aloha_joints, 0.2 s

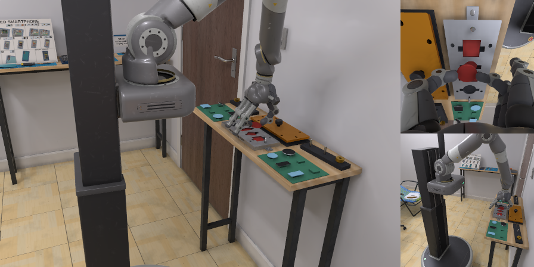R joints 5 49 32 114 -50 32 -137, 501 204 905, -2 10 -100, -100 -6 2, 36, tips 0 -32 159, 30 101 174, 0 28 160, -30 102 174. Torso joints 885. Base. Camera -132 -935 1427, 31 86 -40, 95 -32 3
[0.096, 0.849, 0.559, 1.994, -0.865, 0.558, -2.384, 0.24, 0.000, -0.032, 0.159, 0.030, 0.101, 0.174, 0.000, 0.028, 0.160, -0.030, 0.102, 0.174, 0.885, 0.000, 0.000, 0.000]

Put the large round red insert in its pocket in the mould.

[0.010, 0.868, 0.570, 1.966, -0.862, 0.549, -2.317, 0.14, 0.000, -0.026, 0.156, 0.030, 0.101, 0.174, 0.000, 0.019, 0.157, -0.030, 0.108, 0.170, 0.885, 0.000, 0.000, 0.000]
